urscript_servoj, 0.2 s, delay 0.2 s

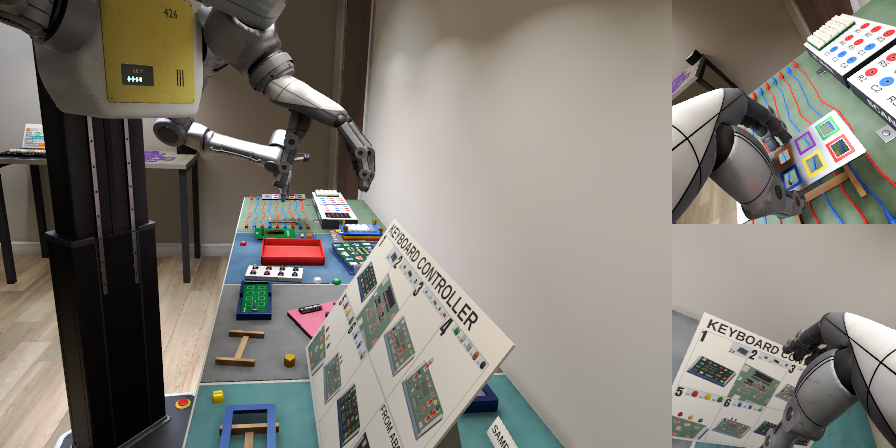R joints 84 58 -82 106 -119 51 -125, 622 -98 355, 5 3 -100, 91 41 6, 104, tips 9 -10 133, 25 112 135, 7 113 135, -11 113 131. L joints -50 16 25 119 -4 -90 107, -25 635 104, -3 5 -100, 64 -77 -6, 54, tips 13 -15 134, 26 -85 135, 7 -86 135, -11 -46 62. Torso joints 905. Base. Camera 981 -641 480, -50 82 -28, 84 53 6
servoj([1.4625, 1.0130, -1.4396, 1.8495, -2.0724, 0.8872, -2.1843]) # right
rq_move(0) # right
set_thumb([0.009, -0.010, 0.133]) # right
set_index([0.025, 0.112, 0.135]) # right
set_middle([0.007, 0.113, 0.135]) # right
set_ring([-0.011, 0.113, 0.131]) # right
servoj([-0.8795, 0.2800, 0.4347, 2.0818, -0.0672, -1.5702, 1.8590]) # left
rq_move(122) # left
set_thumb([0.013, -0.015, 0.134]) # left
set_index([0.026, -0.085, 0.135]) # left
set_middle([0.007, -0.086, 0.135]) # left
set_ring([-0.011, -0.046, 0.062]) # left
set_torso([0.905])
set_base([0.000, 0.000, 0.0000])

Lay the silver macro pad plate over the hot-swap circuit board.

servoj([1.4698, 1.0078, -1.4363, 1.8663, -2.0839, 0.9057, -2.1633]) # right
servoj([-0.8822, 0.2822, 0.4412, 2.0682, -0.0554, -1.5527, 1.8558]) # left
rq_move(159) # left
set_thumb([0.012, -0.023, 0.134]) # left
set_index([0.025, -0.081, 0.135]) # left
set_middle([0.006, -0.082, 0.134]) # left
set_ring([-0.011, -0.045, 0.062]) # left
set_base([-0.020, 0.029, -0.0058])
